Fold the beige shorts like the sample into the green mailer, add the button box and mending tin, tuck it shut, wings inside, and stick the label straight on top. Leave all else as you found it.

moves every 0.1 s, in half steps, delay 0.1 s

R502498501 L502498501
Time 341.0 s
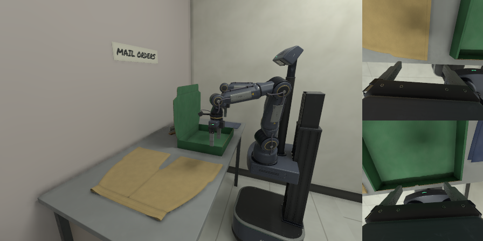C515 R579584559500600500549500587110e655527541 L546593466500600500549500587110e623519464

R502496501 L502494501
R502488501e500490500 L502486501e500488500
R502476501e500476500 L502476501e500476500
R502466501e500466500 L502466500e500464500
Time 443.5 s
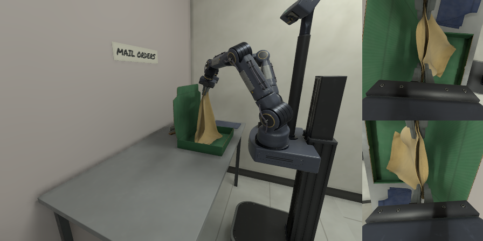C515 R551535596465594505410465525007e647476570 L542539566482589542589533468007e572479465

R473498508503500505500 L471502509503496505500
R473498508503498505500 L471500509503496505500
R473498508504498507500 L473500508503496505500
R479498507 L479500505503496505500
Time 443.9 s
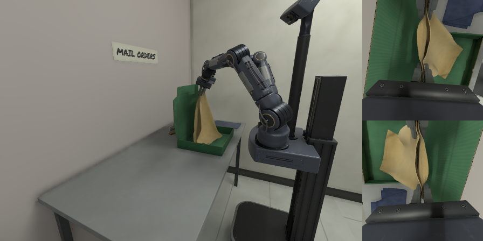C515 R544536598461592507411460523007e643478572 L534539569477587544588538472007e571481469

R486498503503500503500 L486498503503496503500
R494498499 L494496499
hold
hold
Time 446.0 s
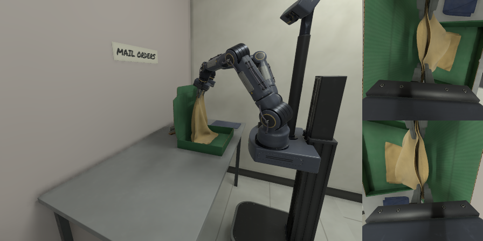C515 R542542590458591504415459533007e643477571 L530544561477589540585539463007e569480464

R498538492497506503500 L491532496497506505500
R499540494497506505500 L491536498495504505500
R500538498 L494534499497502505500
R499536502499502504500 L495530503
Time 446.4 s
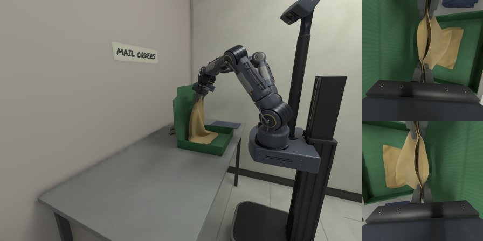C515 R541551589456590504417458537007e642478572 L528552561475589538582540459007e567482466

R497534507 L494532508501500504500
R498534511499502504500 L494532512
R500532516 L500532516501498504500
R500532518500502502500 L500530518
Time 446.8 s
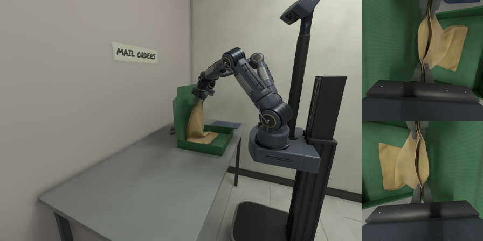C515 R540559592454589504419456539007e640480575 L527559564473588538581542460007e566485470

R500526516500502502500 L502524516
R500514510 L500514510500500502500
R501506504500500502500 L501506504
L500500498500500502500
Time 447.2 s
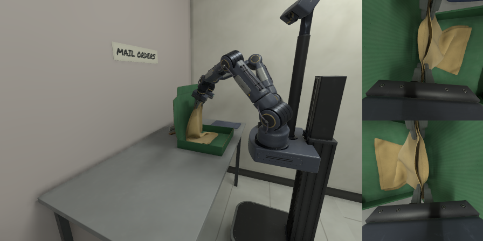C515 R540564595453588504420455539007e639482577 L527564567472588538581543460007e566487474

hold
L501498498
hold
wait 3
R509494510 L507496511
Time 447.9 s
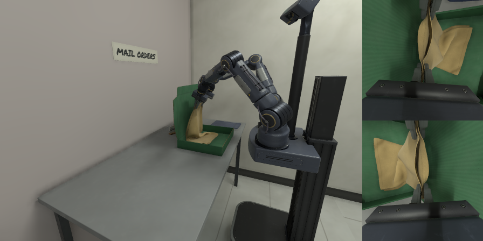C515 R540564595453588504420455539007e639482577 L527564568472588538581543460007e566487474

R514492524500502500500 L512492524
R519492537500504500500 L519492539500502500500
R522494542 L519494545
R521494538500504500500 L518496541500504500500
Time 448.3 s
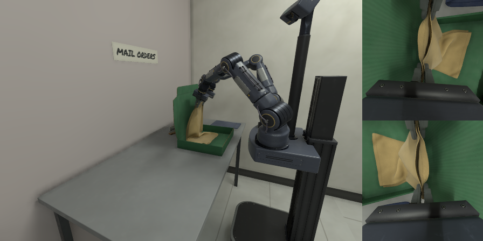C515 R543563601453588505420455540007e641482578 L529563574472588538581543459007e567488478

R518496533 L516496533
R512498518502502501500 L510496518500502502500
R506500507502502501500 L506500507
R504508501 L502508500
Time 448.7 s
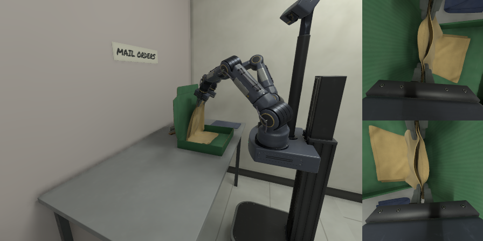C515 R546563608453588506421455542007e643482579 L532563581473588538580543458007e568492484

R501518498500502502500 L501518498502500501500
R503532497 L501530498503500503500
R503540497502500501500 L503540495
R505548495503500503500 L505550495501502504500
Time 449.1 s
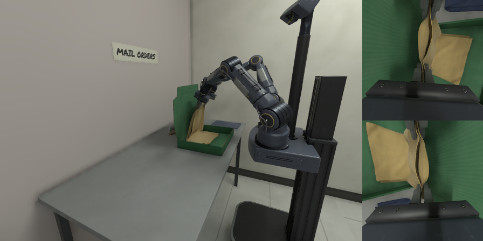C515 R547568608452588507422454542007e642483580 L532568581472587539579545458007e568492485

R505552495 L505554495
R505544495 L505544495
R503530495 L503528495
R503514497 L503514495
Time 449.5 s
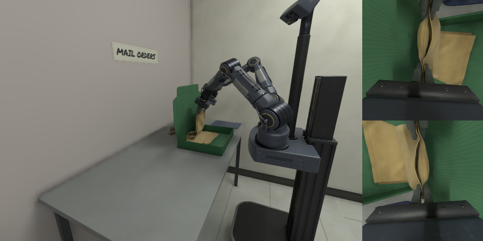C515 R548578607451587508422453542007e640486582 L533579581471587540578546458007e568494487

hold
hold
hold
hold
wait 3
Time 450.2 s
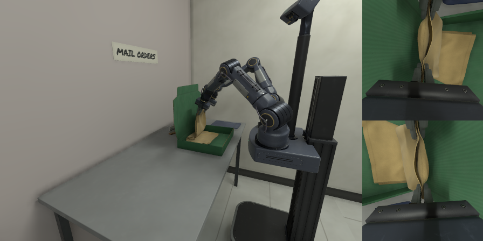C515 R548580607451587508422453542007e640486583 L533580580471587540578546458007e568495488

R508506492500500502500 L508506492502500501500
R518516488 L516518488
R527526485502502501500 L525528484
R531534483 L531534483
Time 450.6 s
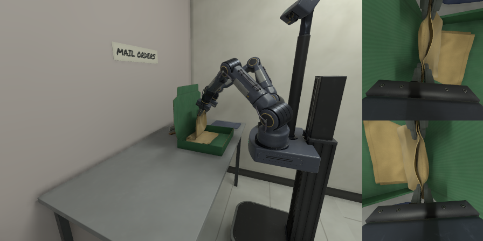C515 R550582606450586508423452541007e640486583 L535583579470587540578546458007e569494488

R534536480 L534536480500502502500
R536536479500500502500 L534536480
R534536480500502502500 L532536480502500501500
R532536480500502502500 L534538480502500501500
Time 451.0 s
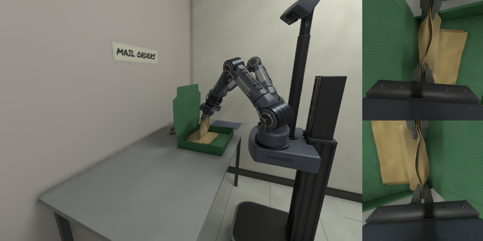C515 R558592602450586509424451542007e641485582 L543592575470586541577547458007e575492491

R532536480502500501500 L534538480500502502500
R535536482502502501500 L532536480501502504500
R534538480 L530536481
R534538480500502502500 L532536480
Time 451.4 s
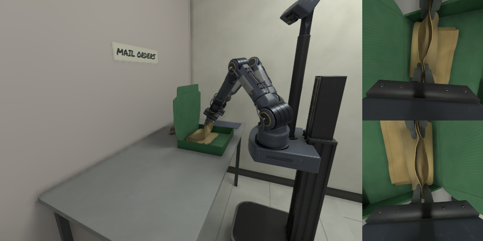C515 R566600598449585511425449542007e639486582 L550601571469585542576549458007e584492496

R534538480 L532538480500502502500
R532536480502500501500 L533538482
R534536480503500503500 L535538482502502501500
R534536480 L534536480503500503500
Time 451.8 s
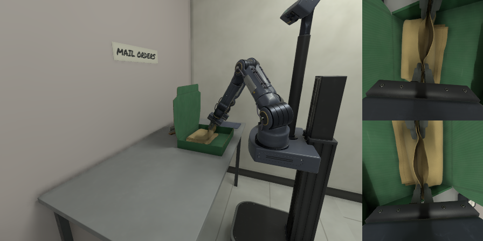C515 R573609594447584512426448542007e634487582 L557609568469584544575550457007e597495503

R534536480502502501500 L534536480
R534536480 L534536480500500502500
R532536480500500502500 L532536480
R533536482500500502500 L532534480500500502500
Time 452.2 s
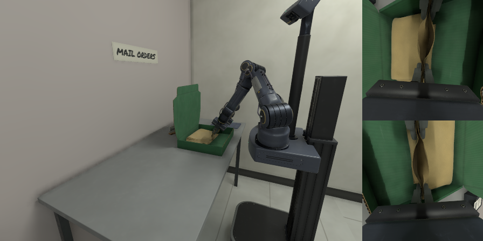C515 R580617590446583513427447542007e628492585 L565618564467584544575551458007e614502509

R527528483 L527528483
R518516488 L518518490502500501500e548530511
R511508493
R503502497 L503500495
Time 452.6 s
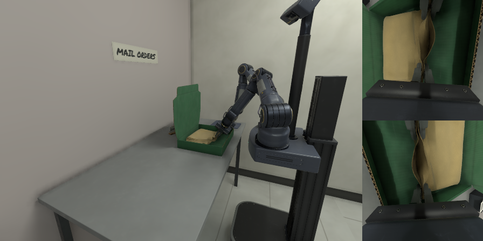C515 R584622588446583513427446542007e626495587 L569622561467583545574552458007e624507512

hold
hold
R505498495 L505500497500502500500
R508498492 L509500494498502499500
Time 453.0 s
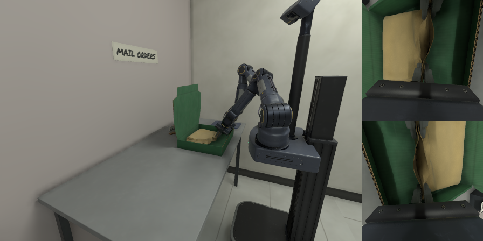C515 R585622588446583513427446542007e625496587 L569622561467583545574552458007e625508512

R508500492500500498500 L508500492
R506500492 L506498492
R505498495 L505498495
hold
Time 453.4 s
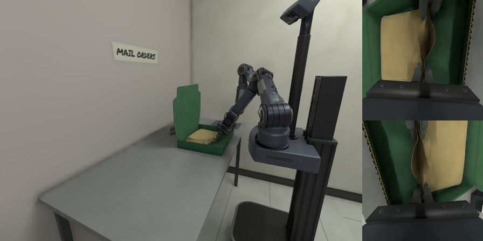C515 R586622587447584512426447542007e625496587 L571622560468584544574551457007e625507511

hold
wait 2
R501498498498500500529 L501500498500500498528
hold
L500498498
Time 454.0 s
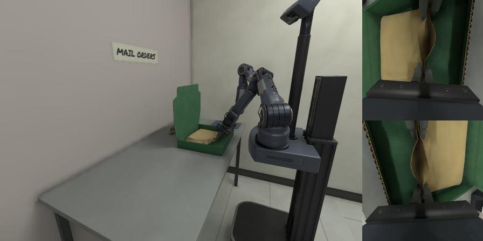C515 R586622587447584512426447542008e626496587 L571623560468584544575550457008e623507511

hold
hold
hold
hold
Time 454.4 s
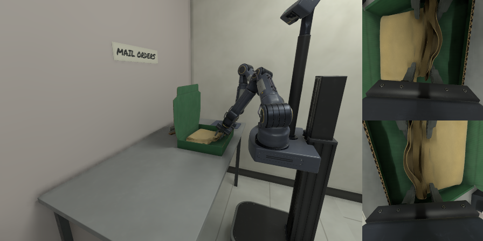C515 R586622587447584512426447542036e626496587 L571622560468584544575550457035e623506511

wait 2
R509494494499500496500 L509494494498500499500
R516490490496502493500 L516488490497500495500
R522482487496502491500 L522480487496500491500
R525474486493500489500 L525474484493500489500
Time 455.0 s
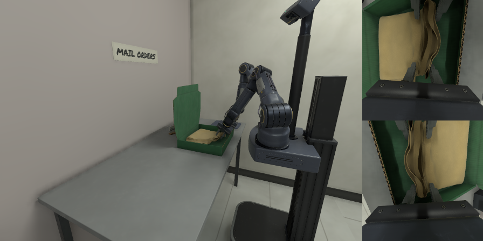C515 R589620585451586510424452544036e629492585 L573620559472586542577546456035e619501508

R528466487493500489500 L525466484493500489500
R528460489494500491500 L523460482494500491500
R522454491494500493500 L519456483494500493500
R517454494496500493500 L515454486496502493500
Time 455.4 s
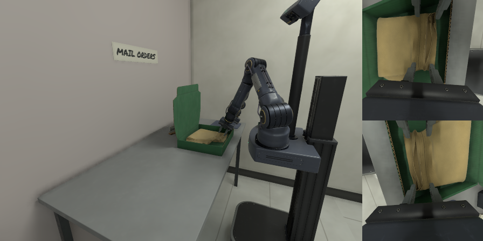C515 R594613583456590506422459546036e637486582 L578613556477590538579540454035e609492502

R512456499496500491500 L506454488496500491500
R509454502494500491500 L500454490494500491500
R505454505494500491500 L498454492494500491500
R504452507494500491500 L496452493494500491500
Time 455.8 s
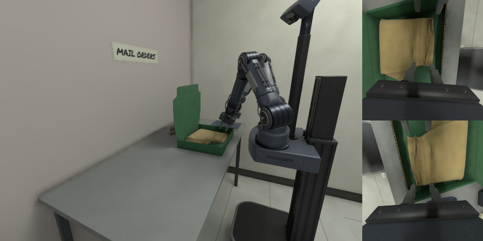C515 R596604584462593503419465548036e653480577 L579604554482592534581533452035e593485491

R502452508494500491500 L491452490494500491500
R500454508494498491500 L489454490494500491500
R497462507496498493500 L492462492496500493500
R497474505497500497500 L495474495499500494500
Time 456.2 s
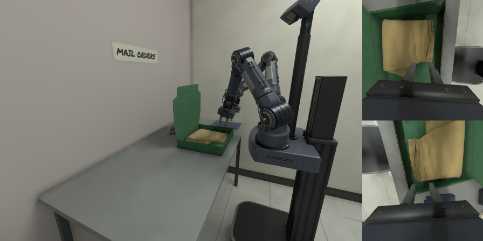C515 R597594586469595498417473549036e663478573 L577593552488595530583526451035e581482481

R498486500 L497486497499500496500
hold
R501498498
hold
hold
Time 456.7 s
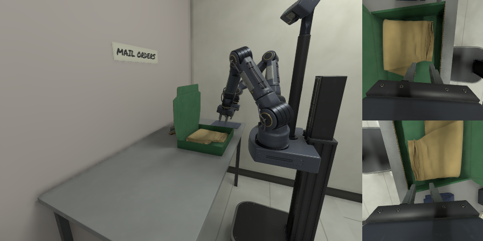C515 R596591587469595498417475549036e664477572 L576591552491595529584523451035e578482478

hold
L500500498
hold
L500500498
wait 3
R497490495498508500540 L496494482498500500500
R492482494498518500540 L489490463
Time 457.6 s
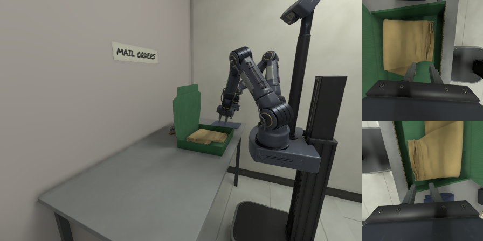C515 R596591587469595498418475551036e664476571 L576591551490595529584523451035e577481477

R486474491496526499540 L485484446496498499500
R483470488494530499540 L481482435494496499500
R483468488494532501540 L478482431494498499500
R483468488494534501534 L479480429494498499500
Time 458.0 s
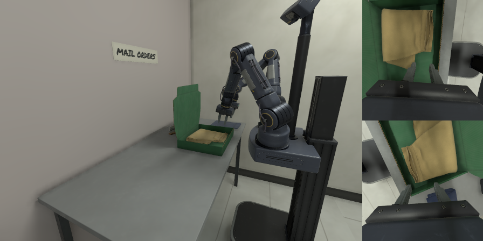C515 R593585585469595501431477569074e664474567 L571588538490596525585521451035e576477466

R483466488494536501500 L479480429494498499500
R483468488494534501500 L480480433494498499500
R483466488492534500500 L478480431494498499500
R483468490492534500500 L480482431494496499500
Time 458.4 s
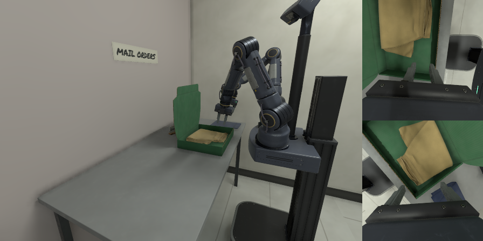C515 R589578583469595504452481586094e665472563 L566583524490597521585519452035e576474453

R483468488494534501500 L479482429493496497500
R483466488494534501500 L477480429494498499500
R483466488494534501500 L477480429494498499500
R483468490494534501500 L480480431494498499500
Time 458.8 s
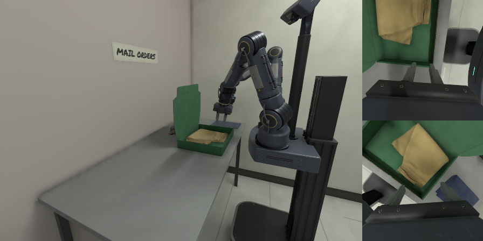C515 R585571580470595507476485596094e665471560 L561579508491598516587516453035e578472439

R483468490494534501500 L480480433494498499500
R483468490494534499500 L480480431494496499500
R483468490492534500500 L480480431494496499500
R483468488492534502500 L478482431494498499500
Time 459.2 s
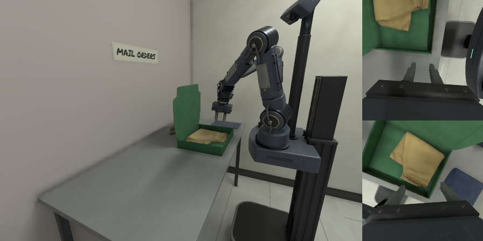C515 R581564578472596510502490599094e665471560 L557575494491599512588513454035e584470428

R483468488494534501500 L478482431494498499500
R485468489494534501500 L480480431494498499500
R485468489494534501500 L480480431494498499500
R485470489494532501500 L481482435494496499500
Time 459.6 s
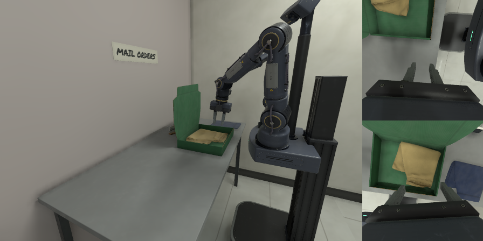C515 R577557576474596513528495596094e664471560 L552571478492599507589511455035e591470418

R489476490494526499500 L484484448494498499500
R492482494496518501500 L489488463
R497490497498510500500 L496494482
hold
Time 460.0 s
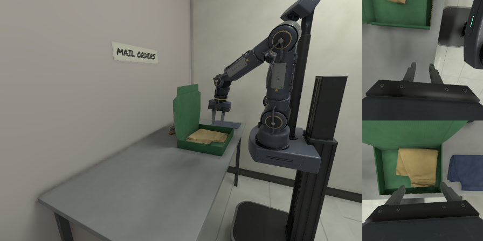C515 R574553575476596513542498591094e662471561 L549569470492600505589509455035e596470415

hold
R502500500
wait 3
R504500501 L504498499
hold
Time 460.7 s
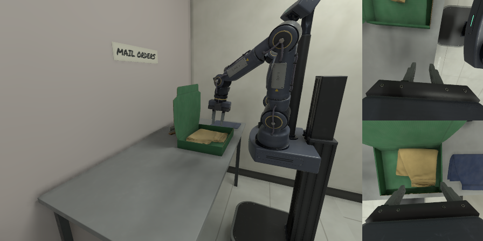C515 R574553575476596513542498591094e662471561 L549569470492600505589509455035e596470415

hold
R501498498
hold
B500498500
B502491500
B504480500
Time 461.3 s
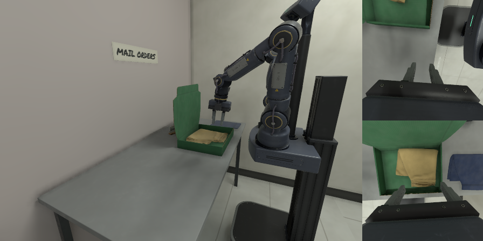C515 R575553575476596513542498591094e663471563 L549569471492600505589509455035e596470417

B506470500
B507462500
B509454500
B511448500
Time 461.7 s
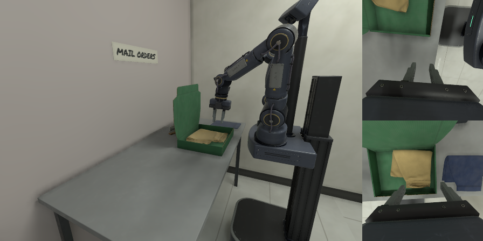C515 R579553590476596513542498591094e667471579 L553569485492600505589509455035e601470433

B512442500
B512436500
B512436500
B513434501
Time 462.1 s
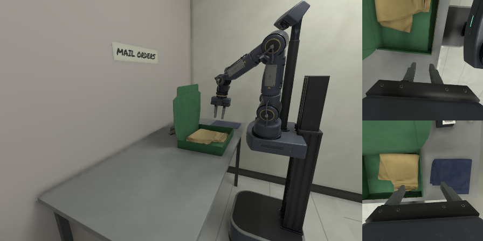C515 R585553612476596513542498591094e673471598 L559569507492600505589509455035e606470452

B513436501
B512438500
L501500498500498500500 B511442500
B510449500
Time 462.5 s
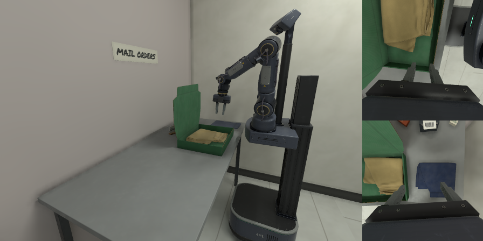C515 R594553643476596513542498591094e682471632 L568569539492600504589509456035e616470486

L501500494500500500500 B509454500
B507463500
B506472500
B504483500
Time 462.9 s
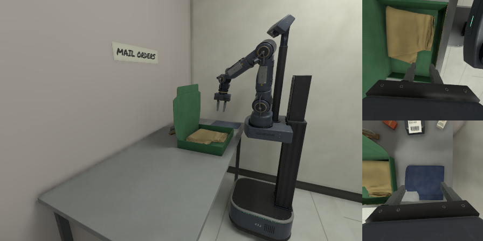C515 R598553660476596513542498591094e686471646 L573569555492600504589509456035e619470500

B501493500
hold
hold
hold
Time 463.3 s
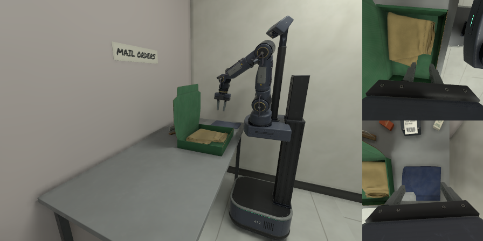C515 R599553664476596513542498591094e687471650 L574569559492600504589509456035e621470504

L500498502
hold
hold
hold
R502490500e500490500 L502490500e500490500
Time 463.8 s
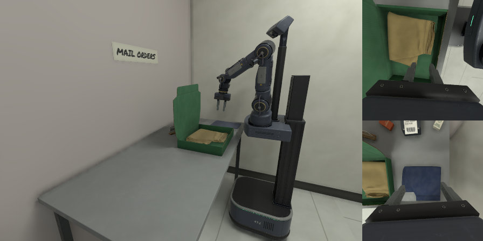C515 R599553664476596513542498591094e687471650 L574569559492600504589509456035e621470504

R502474500e500476500 L502474500e500476500
R502464500e500464500 L502464500e500464500
R504466499e500466500 L501466498e498466500
R501478498e500476500 L501478498e498476500
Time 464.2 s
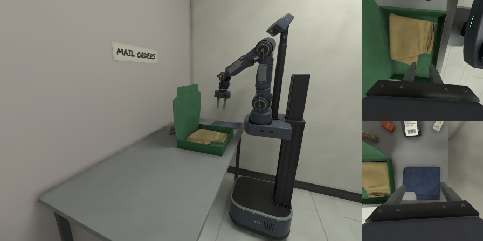C515 R599548664476596513542498591094e687465650 L574563559492600504589509456035e621464504

hold
R502498500
hold
hold
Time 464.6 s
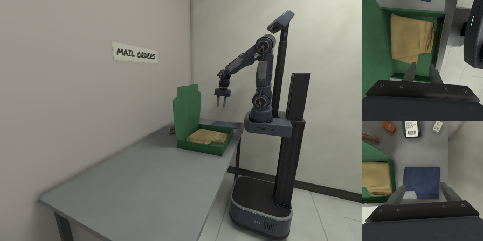C515 R599546664476596513542498591094e687464650 L574561559492600504589509456035e620463504

hold
R504502507498506500489 L500488482
R505508519499510502500 L495478462
R507512529497516503500 L491468443
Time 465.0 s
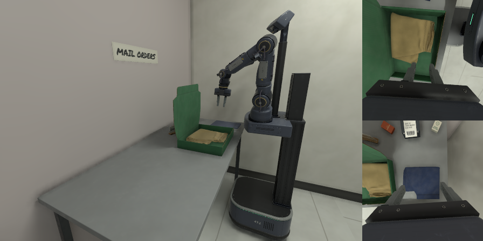C515 R600547665477596513544499590094e687464650 L573560557492600504589509456035e622463503

R507516537495520503500 L488460429
R507518539495522503500 L486458423
R507516539495522503500 L484458424
R508516541495522503500 L486458423
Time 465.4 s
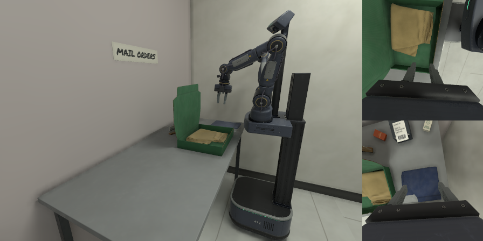C515 R601551675476596513559504581083e686465652 L570550540492600505589509456035e635464497

R506518542497522503500 L486456423
R507518539497522503500 L484458424
R507516539495522503500 L485458426
R508516541495522505500 L486458423
